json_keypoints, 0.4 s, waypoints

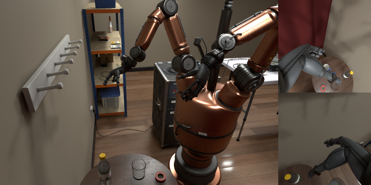R 397 -422 1241, 69 15 -71, 0 -98 -21, 81, tips 13 -11 103, 20 89 104, 5 90 105, -9 34 55. L 451 2 1377, 29 -73 -61, -77 -56 30, 81, tips 13 10 103, 18 -89 104, 3 -89 105, -11 -90 102. Camera 1058 247 1700, -71 -52 -48, -59 81 0
{"right": {"points": [314.3, -439.5, 1326.1, 396.7, -372.4, 1251.0, 396.5, -470.8, 1230.2], "thumb": [12.6, -10.6, 103.2], "index": [19.9, 88.9, 104.3], "middle": [5.2, 89.6, 105.3], "ring": [-8.5, 33.8, 55.1]}, "left": {"points": [415.7, 90.4, 1450.1, 411.8, -25.8, 1391.8, 489.3, 30.4, 1361.2], "thumb": [12.6, 10.3, 103.3], "index": [17.8, -89.0, 104.3], "middle": [3.4, -89.5, 105.3], "ring": [-10.6, -90.1, 102.1]}}

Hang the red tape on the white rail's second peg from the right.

{"right": {"points": [360.5, -338.9, 1218.3, 433.4, -284.2, 1125.5, 426.0, -384.0, 1115.3], "thumb": [12.5, -10.3, 103.3], "middle": [4.8, 89.6, 105.3], "ring": [-8.5, 33.8, 55.0]}, "left": {"points": [415.8, 90.7, 1449.9, 411.8, -25.6, 1391.7, 489.4, 30.6, 1361.1]}}
